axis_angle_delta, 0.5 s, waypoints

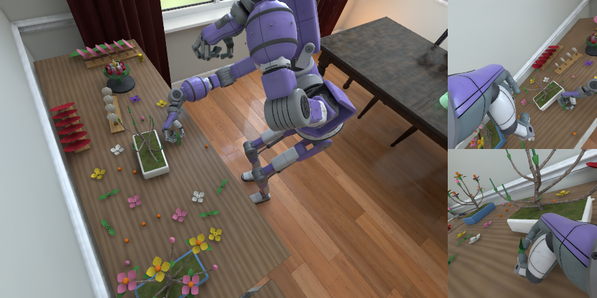R 578 14 35, -38 74 -56, 88 48 4, 2, tips 18 34 106, 18 57 107, 7 43 70, -10 41 62. L 456 72 507, 0 0 -100, -100 0 0, 26, tips 16 -18 107, 16 -75 107, 6 -43 74, -10 -40 66. Base. Camera 605 651 923, -21 -52 -83, -97 23 11

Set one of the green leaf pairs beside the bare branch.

right position: 0.0 0.0 0.0; rotation: -0.98 -0.20 -0.10 0.1; gripper: 0.5; thumb: 0.0 -0.3 0.0; index: 0.0 0.3 0.0; middle: 0.0 0.1 0.0; ring: 0.0 0.0 0.0
left gripper: 2.6; thumb: 0.0 0.1 0.0; index: 0.0 0.0 0.0; middle: 0.0 0.0 0.0; ring: 0.0 0.0 0.0
base: 0.0 0.0 0.0
